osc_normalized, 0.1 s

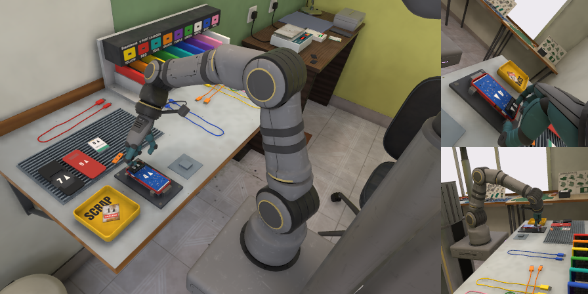R 422 59 40, -9 0 -100, 0 100 0, 26, tips 14 13 90, 13 66 92, 5 36 62. Base. Camera 10 416 586, 35 -65 -67, -82 -56 11

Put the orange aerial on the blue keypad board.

[0.034, 0.011, 0.007, 0.000, 0.000, 0.028, 0.36, 0.000, 0.000, 0.000, 0.000, 0.000, 0.000, 0.000, 0.000, 0.000, 0.000, 0.000, 0.000]
